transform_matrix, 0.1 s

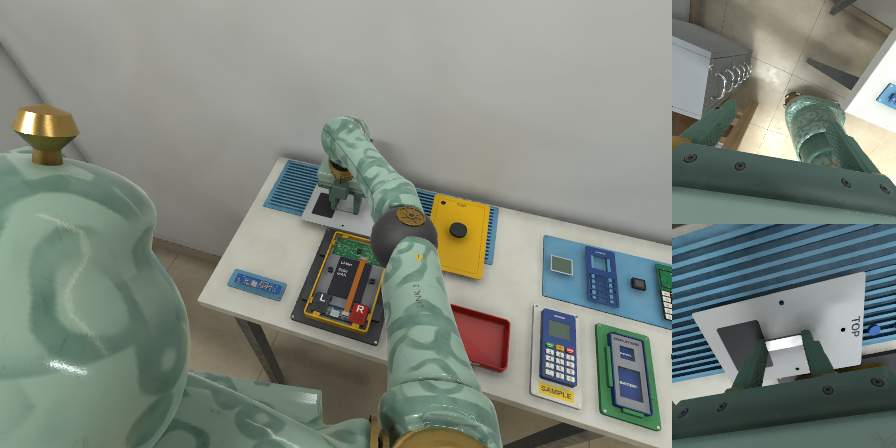R 632 -98 29, -1 0 -100, -18 -98 0, 43. L 388 322 132, 0 0 -100, 0 -100 0, 110. Base. Camera 64 -167 751, 58 9 -81, 14 -99 -1
right matrix: 0.984 -0.178 -0.006 0.632 -0.178 -0.984 -0.003 -0.098 -0.005 0.004 -1.000 0.029; gripper: 0.043
left matrix: 1.000 0.001 -0.001 0.388 0.001 -1.000 0.001 0.322 -0.001 -0.001 -1.000 0.132; gripper: 0.110
base: 0.000 0.000 0.000

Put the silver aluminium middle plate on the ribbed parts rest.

right matrix: 0.984 -0.177 -0.006 0.631 -0.177 -0.984 -0.004 -0.097 -0.005 0.005 -1.000 0.025; gripper: 0.033
left matrix: 1.000 0.001 0.000 0.388 0.001 -1.000 0.001 0.323 0.000 -0.001 -1.000 0.132
